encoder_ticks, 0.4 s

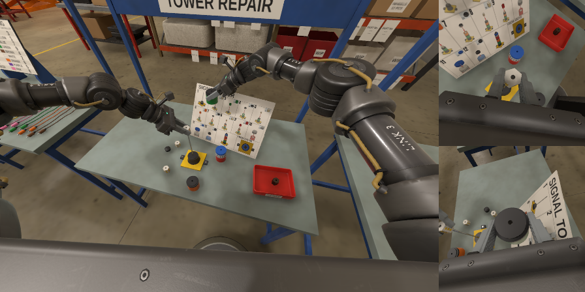R joints 95 3 -103 46 -34 34 77, 730 69 289, 17 75 -64, 97 -22 1, 55. L joints 100 48 -109 110 -34 9 83, 552 159 233, 20 -65 -73, -95 -30 0, 25. Torso joints 776. Base. Camera 126 4 666, 62 3 -78, 5 -100 0
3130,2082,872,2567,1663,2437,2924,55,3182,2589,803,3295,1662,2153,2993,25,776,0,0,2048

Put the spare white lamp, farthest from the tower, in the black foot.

3131,2082,872,2567,1662,2438,2924,46,3116,2578,778,3266,1714,2123,2942,0,775,0,0,2048
